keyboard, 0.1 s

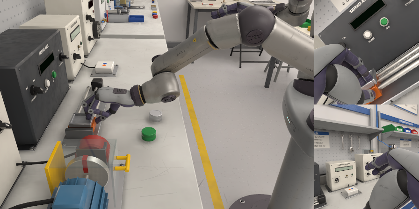R 258 228 1018, -80 59 -13, -49 -52 70, 106, tips 16 -12 136, 28 115 137, 5 116 138, -18 116 134. L -190 453 714, -57 82 -2, 82 57 2, 13, tips 15 -38 137, 24 -67 138, 5 -68 137, -11 -30 85. Camera 1298, 1 49 87, 100 -2 0

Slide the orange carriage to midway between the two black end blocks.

L> a1 w8 x13
